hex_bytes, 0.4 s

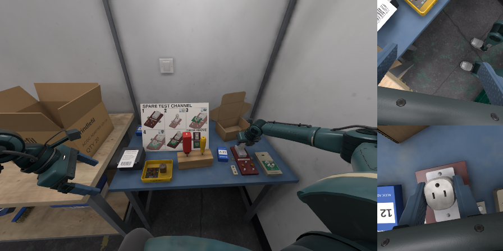R 320 537 549, -1 91 42, 100 -1 5, 35. L -306 370 232, 38 89 24, 53 -1 -85, 110. Camera 1412, 0 59 81, 100 0 0

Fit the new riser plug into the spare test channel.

7EF7FF829800800800FF7800800800800800800000
